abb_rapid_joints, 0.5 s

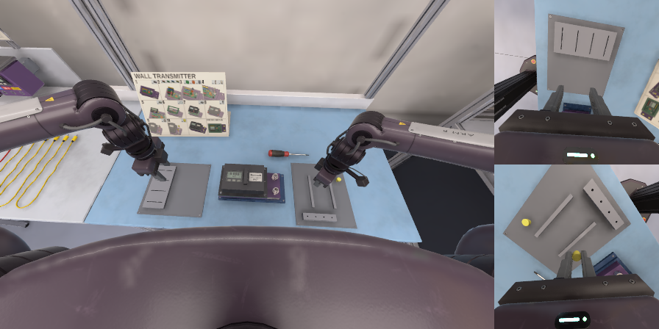R joints 91 65 -113 118 -70 -10 93, 378 -276 108, 0 0 -100, -75 67 0, 16. L joints 107 69 -115 122 -78 0 53, 384 288 185, 0 0 -100, 100 1 0, 50. Torso joints 864. Base. Head 0 60. Camera 122 0 692, 49 0 -87, 0 -100 0
T_ROB_R: MoveAbsJ [90.8,65.1,-113.3,117.8,-69.7,-10.2,92.6], vmax, fine, tool0;
T_ROB_R: g_MoveTo 16.5;
T_ROB_L: MoveAbsJ [106.6,68.9,-115.4,122.4,-78.1,-0.4,52.7], vmax, fine, tool0;
T_ROB_L: g_MoveTo 49.7;
Set_torso [864.3];
Set_base [0.0,0.0,0.0];
Set_head [0.1,60.2];

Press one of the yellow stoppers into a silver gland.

T_ROB_R: MoveAbsJ [96.0,42.4,-110.9,113.5,-72.7,-2.6,111.7], vmax, fine, tool0;
T_ROB_R: g_MoveTo 0.4;
T_ROB_L: MoveAbsJ [107.3,68.9,-116.3,122.5,-77.7,-0.4,52.7], vmax, fine, tool0;
Set_torso [865.5];
